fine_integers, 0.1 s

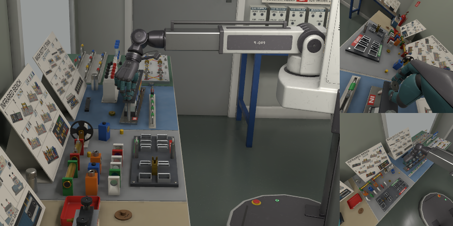R 702 295 120, 2 -1 -100, 14 99 -1, 22, tips 16 29 122, 24 65 123, 6 66 124, -9 31 78, -18 32 70. Base. Camera 62 2127 849, 23 -90 -38, -96 -26 3
70184,29475,11962,2186,31171,-152,2174,1555,2869,12195,2362,6509,12319,627,6577,12361,-897,3116,7833,-1849,3235,7046,0,0,0

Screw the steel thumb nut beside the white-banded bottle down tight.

70116,29497,11917,7452,30426,-48,632,1537,3044,12184,2362,6309,12319,627,6377,12261,-908,3111,7800,-1780,3181,7021,-1,-4,-1
